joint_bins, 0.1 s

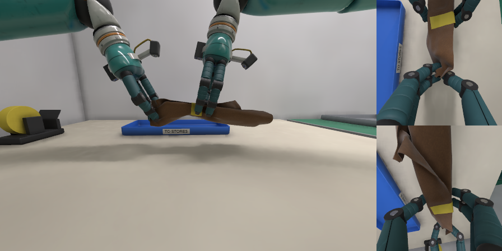R joints 121 58 -71 105 109 -83 -101, 470 -42 101, -8 23 -97, -99 7 9, 42, tips 0 -30 146, 12 29 147, -12 28 147. L joints 95 65 -46 115 -80 80 -110, 470 71 87, 0 -46 -89, -100 1 -1, 0, tips 0 6 146, 12 -4 148, -12 -3 146. Torso joints 344. Base. Head -1 12. Camera 183 -2 119, 98 -2 -20, -2 -100 0

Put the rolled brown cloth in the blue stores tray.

128 128 128 128 128 128 128 54 128 128 128 128 128 128 128 128 128 128 128 128 128 128 128 128 0 128 128 128 128 128 128 128 128 128 128 128 128 128 128 128
